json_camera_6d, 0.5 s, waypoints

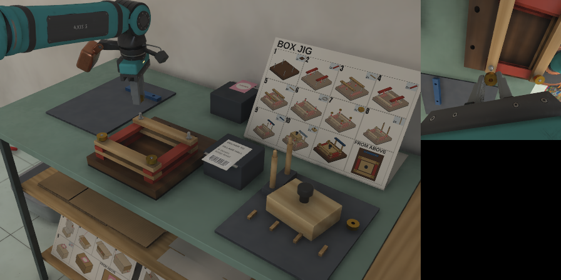R -198 -118 1269, 1 84 54, -19 54 -82, 25. Base. Camera 730, -1 -84 -54
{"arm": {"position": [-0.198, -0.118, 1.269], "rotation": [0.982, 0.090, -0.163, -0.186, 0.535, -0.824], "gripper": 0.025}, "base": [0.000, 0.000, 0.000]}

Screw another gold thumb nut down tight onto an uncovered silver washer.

{"arm": {"position": [-0.199, -0.095, 1.284], "rotation": [0.982, 0.090, -0.163, -0.186, 0.535, -0.824], "gripper": 0.000}, "base": [0.000, 0.000, 0.000]}
